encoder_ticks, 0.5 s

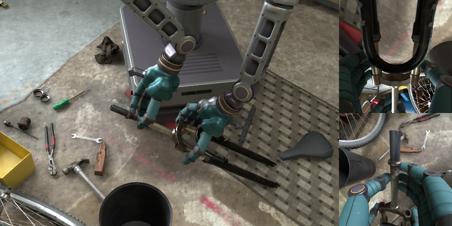R joints 34 95 16 98 45 -65 108, 507 -274 327, 16 -40 -90, -97 11 -22, 18, tips 0 -27 232, 37 17 234, 0 19 235, -37 19 234. L joints 2 112 -10 56 43 25 127, 557 -96 226, -11 -46 -88, 97 -24 0, 152, tips 0 94 232, 37 -87 234, 0 -87 234, -37 -87 234. Torso joints 21. Camera 1372 -420 1402, -62 18 -76, 20 98 7
2430,3134,2226,3161,2555,1306,3277,18,0,-27,232,37,17,234,0,19,235,-37,19,234,2074,3322,1935,2681,2542,2327,3489,152,0,94,232,37,-87,234,0,-87,234,-37,-87,234,21

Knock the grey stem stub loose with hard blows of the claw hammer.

2430,3132,2228,3166,2555,1301,3281,3,0,-10,225,37,10,231,0,7,231,-37,8,230,2074,3322,1935,2681,2542,2327,3488,135,0,86,232,37,-76,234,0,-76,234,-37,-75,234,22
